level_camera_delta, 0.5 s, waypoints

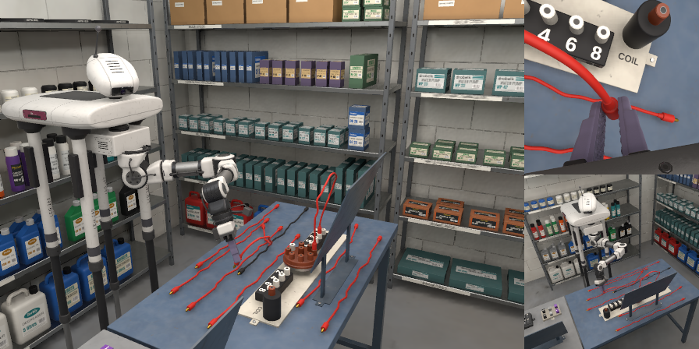R -86 685 1232, 31 91 -27, 2 -29 -96, 15. Base. Camera 835, 0 31 95, 100 1 0

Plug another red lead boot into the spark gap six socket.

R564504533517541448485
